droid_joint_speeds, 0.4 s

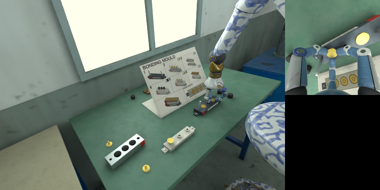R joints 5 38 4 119 -6 24 -32, 455 -13 848, -1 0 -100, 81 58 -1, 24, tips 0 -21 133, 17 9 133, -16 9 133. Torso joints 577. Base. Camera 3 649 1375, 76 -39 -52, -51 -85 -12

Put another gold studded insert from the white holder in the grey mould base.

[0.00, 0.00, 0.00, 0.00, 0.00, 0.00, 0.00, 0.78, 0.000, -0.019, 0.003, 0.018, 0.009, 0.003, -0.020, 0.011, 0.004, 0.000, 0.000, 0.000, 0.000]
